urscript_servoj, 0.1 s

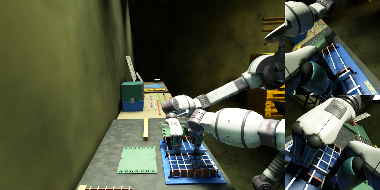R joints 80 16 -60 83 79 -69 -36, 725 152 53, 0 7 -100, 2 100 7, 0, tips 22 49 152, 25 66 154, 9 55 79. L joints 91 57 -81 106 108 -56 -54, 625 154 54, 0 -8 -100, 2 100 -8, 0, tips 22 -50 153, 25 -67 155, 9 -56 79. Torso joints 479. Base. Camera 869 1078 558, 3 -98 -20, -100 -3 -4
servoj([1.4038, 0.2825, -1.0449, 1.4454, 1.3826, -1.2054, -0.6358]) # right
rq_move(255) # right
set_thumb([0.022, 0.049, 0.152]) # right
set_index([0.025, 0.066, 0.154]) # right
set_middle([0.009, 0.055, 0.079]) # right
servoj([1.5859, 0.9905, -1.4075, 1.8461, 1.8915, -0.9734, -0.9483]) # left
rq_move(255) # left
set_thumb([0.022, -0.050, 0.153]) # left
set_index([0.025, -0.067, 0.155]) # left
set_middle([0.009, -0.056, 0.079]) # left
set_torso([0.479])
set_base([0.000, 0.000, 0.0000])

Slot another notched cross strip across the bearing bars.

servoj([1.4001, 0.2804, -1.0459, 1.4383, 1.3826, -1.2033, -0.6448]) # right
set_thumb([0.027, 0.082, 0.136]) # right
set_index([0.032, 0.033, 0.136]) # right
servoj([1.5800, 0.9872, -1.4079, 1.8402, 1.8902, -0.9720, -0.9556]) # left
rq_move(254) # left
set_thumb([0.026, -0.086, 0.135]) # left
set_index([0.032, -0.032, 0.136]) # left
set_base([0.000, 0.000, -0.0001])
